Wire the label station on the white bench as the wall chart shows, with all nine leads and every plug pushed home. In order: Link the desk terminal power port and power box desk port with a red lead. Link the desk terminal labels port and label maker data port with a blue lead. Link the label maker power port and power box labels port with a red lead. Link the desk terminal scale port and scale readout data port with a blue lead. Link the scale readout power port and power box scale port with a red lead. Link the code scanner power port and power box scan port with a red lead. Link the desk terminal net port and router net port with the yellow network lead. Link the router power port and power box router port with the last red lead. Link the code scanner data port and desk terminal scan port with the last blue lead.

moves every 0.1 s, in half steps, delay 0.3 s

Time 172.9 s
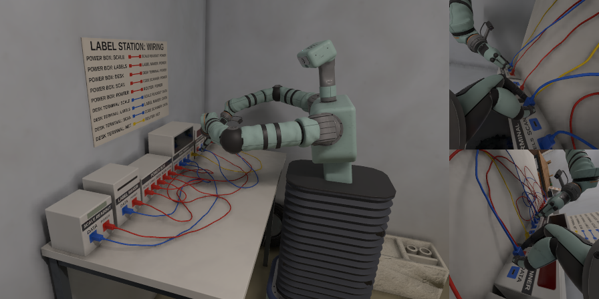C520 R492619623459590513470500405007t514526604i513552606m506537556e582561668 L479619580459590513470500405006t513473604i513447605m506463556e511575483

hold
hold
hold
hold
hold
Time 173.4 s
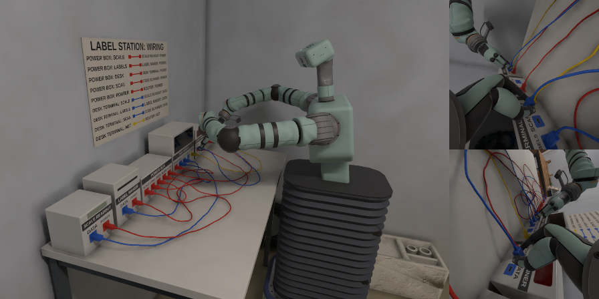C520 R492618623458590513470500405007t514526604i513552606m506537556e580561668 L478618580458590513469500405006t513473604i513447605m506463556e510575483

hold
hold
hold
R500500498 L500500500
R496516499498498498500 L496516501500500498500t500495499i501505499
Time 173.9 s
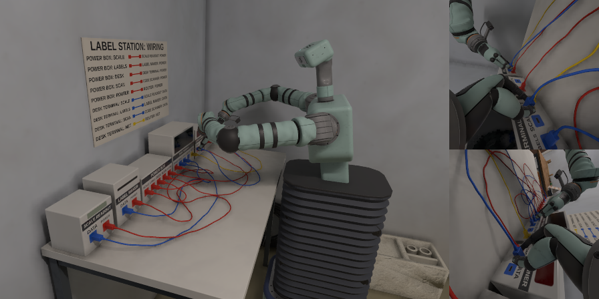C520 R491619624459590513469500405007t514526604i513552606m506537556e580562668 L478619580459590513469500405006t513473604i513447605m506463556e510575484

R489532502496498497500 L489532502499500496500
R481546503497496495500 L481548503497500493500
R477552506497496495500 L477552504498500491500i501506498
R476536508496498497500t500505499i501494498 L475536505t500494498i501507498
R478514506t500507499i501493498 L477514506500500498500t500492498i501508498m500500499
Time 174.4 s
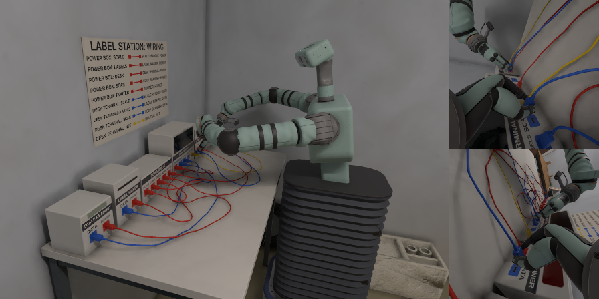C520 R489626624461591510471498404007t514526604i513552606m506537556e577568666 L475626581462592512469500405006t513473604i513447606m506463556e510579487

R489500502t500508498i501493498m500500499 L489500504t500491497m500500498
R498496500502500500500t500507498i500494498m500500498 Lt501490497i501510497
Rt500504499i500496499m500500499 L502496498t501492497i501509497m500500498
Lt501496499i501505498m500500499
Rm499500501 Lm500500501
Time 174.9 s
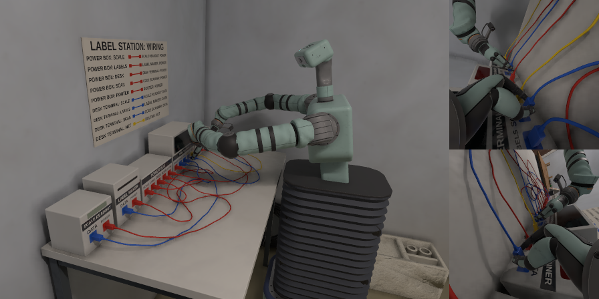C520 R484631626462592508472498404006t513526604i513551605m506537555e573573663 L470631582465593512469501405005t512473604i513448606m506463554e511583491

Lm500500502
R500496498 L502496498502498500500i500504499
R496496499500498500500 L502496498502496500500m500500502
R496496499 L500496500502494500500
R496498499
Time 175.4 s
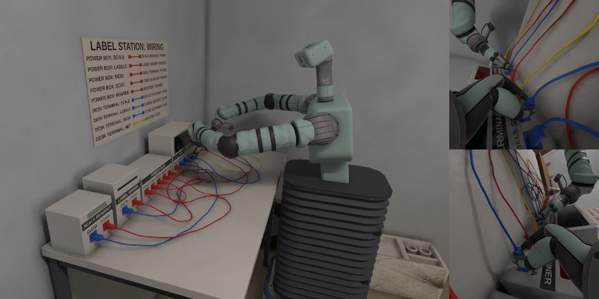C520 R484631626462592509472498404007t513526604i513552605m505537555e573573663 L470631582464593512470501405006t512474604i513448605m506463555e511583491

R496498501 L498498500502496500500
R498496502 L496498501
R496496501t499505499m500500501 L494496501
Rt499506498i501494498 L494496501
R498498500t499507498i501493498m500500499 L494498501
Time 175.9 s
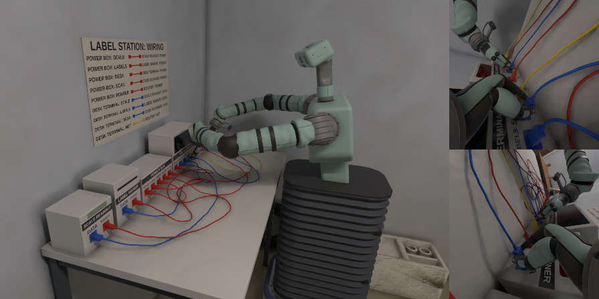C520 R482631626462592508473498404007t514526604i513552605m505537555e572574662 L469631583464592512474502404006t512473604i513447605m506463556e511583491

Rt499508498i501492498 Lt500495499i501505499
Rt499509497i501491497m500500498 Lt500493498i501507498
Rt499510497i501490496 Li501508498m500500499
Rt499512496i502487495 Lt499489497i501510497
R498496500500498500500t501522491i504478490 L498496498500504500500t500480493i503519493
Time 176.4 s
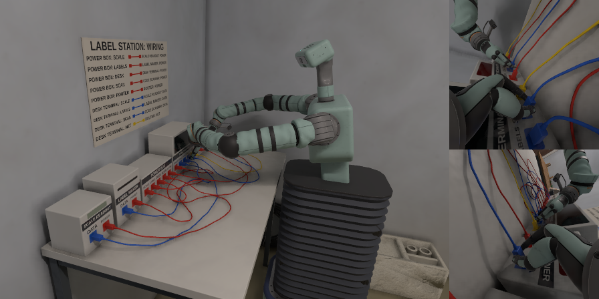C520 R482631626462592508473498404006t514526604i513551605m505537554e571574661 L468631583464592512473503404005t514473604i513448605m506463556e511584493

R496496501500496498500t502531485i506470484 L496496497498506500500t503470485i506529485
R495498503500494498500i506470483 L494498497498508498500t503468483i507531483m500500499
R495498503500494500500t502531485m500500499 L492498499498508498500i507532483m500500498
R495498505502494500500 L490498498498508498500
R493498505502494498500i506470483 L490498498498508500500t502470484i507532482
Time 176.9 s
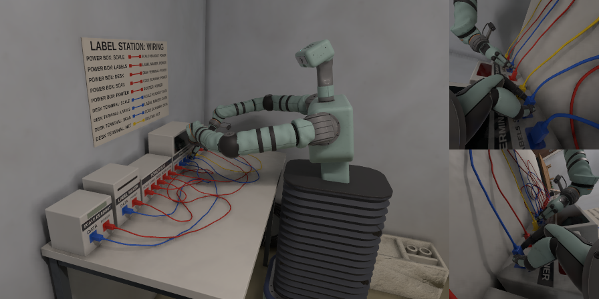C520 R481631626463593507476498403004t515527604i514550605m505537554e570575660 L468631583465593513469502405003t514471604i513448605m506463555e511584494

R491500504500496498500 L488500498498506500500
R489500506500496500500 L486500499500504500500
R486500508 L484500501
R484500507 L482502501
R487500506 Lt499471485
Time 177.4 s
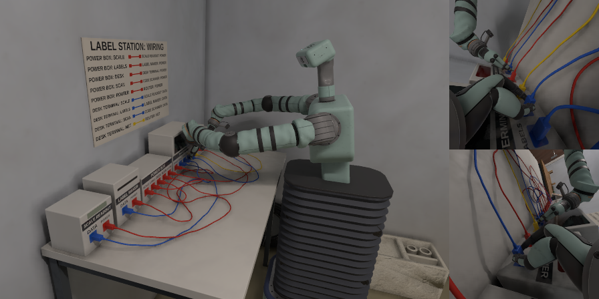C520 R480631627463593505481498402004t515528604i514550605m505537553e568576658 L466631583468593514463501407002t516470604i513448605m506463553e511585497

L488500500500500502500
Rt498529485
hold
Rt499523489i505474487 Lt499476489i505528487
R498500502t499509497i502489497 L494500499t499490497i502511497
